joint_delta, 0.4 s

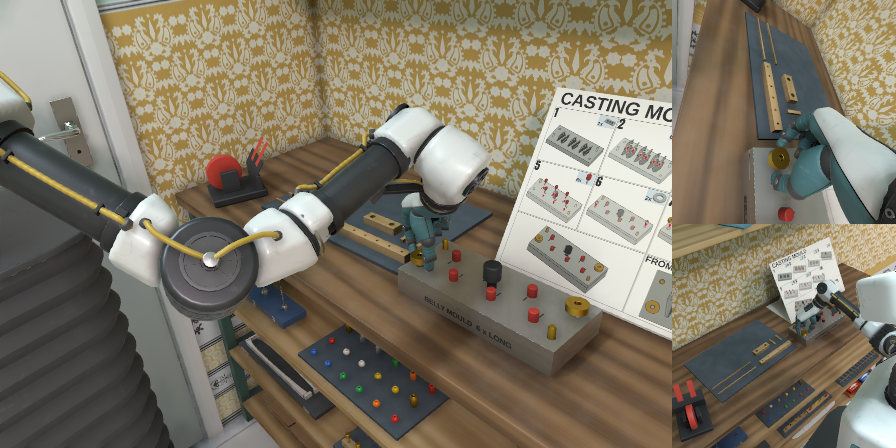R joints 27 47 79 76 -85 -56, 492 -454 63, 1 1 -100, 64 76 2, 19, tips 10 23 125, 21 69 126, 7 44 72, -10 41 65, -22 40 59. Torso joints 332. Base. Camera -99 -854 522, 63 61 -48, 65 -75 -10

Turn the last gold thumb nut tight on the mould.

R501500500500500500481t492514500i508487499m500500500r500500499l500500500 B500500500
